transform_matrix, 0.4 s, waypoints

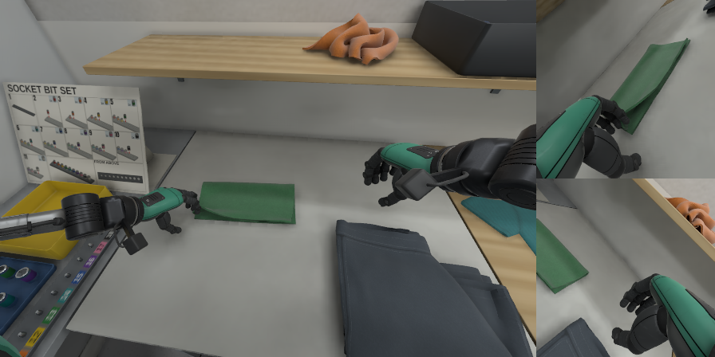R 442 -151 984, 16 5 -99, 93 34 17, 32, tips 15 23 125, 21 70 125, 4 71 125, -13 71 122, -27 72 110. L 424 273 829, 18 -10 -98, -86 46 -20, 48, tips 15 -17 125, 21 -80 125, 4 -81 125, -13 -78 122, -28 -80 110. Base. Head 8 38. Camera 141 12 1295, 70 11 -71, 14 -99 -2
right matrix: -0.345 0.926 0.156 0.442 0.939 0.340 0.055 -0.151 -0.003 0.166 -0.986 0.984; gripper: 0.032; thumb: 0.015 0.023 0.125; index: 0.021 0.070 0.125; middle: 0.004 0.071 0.125; ring: -0.013 0.071 0.122; little: -0.027 0.072 0.110
left matrix: -0.468 -0.865 0.180 0.424 -0.884 0.458 -0.097 0.273 0.001 -0.205 -0.979 0.829; gripper: 0.048; thumb: 0.015 -0.017 0.125; index: 0.021 -0.080 0.125; middle: 0.004 -0.081 0.125; ring: -0.013 -0.078 0.122; little: -0.028 -0.080 0.110
base: 0.000 0.000 0.000
head: 0.140 0.662

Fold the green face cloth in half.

right thumb: 0.015 0.023 0.124; middle: 0.004 0.070 0.125; ring: -0.012 0.071 0.122
left matrix: -0.468 -0.871 0.146 0.418 -0.884 0.462 -0.077 0.276 -0.001 -0.165 -0.986 0.830; gripper: 0.068; thumb: 0.015 -0.005 0.125; index: 0.021 -0.094 0.125; middle: 0.004 -0.093 0.125; ring: -0.013 -0.089 0.122; little: -0.028 -0.091 0.109
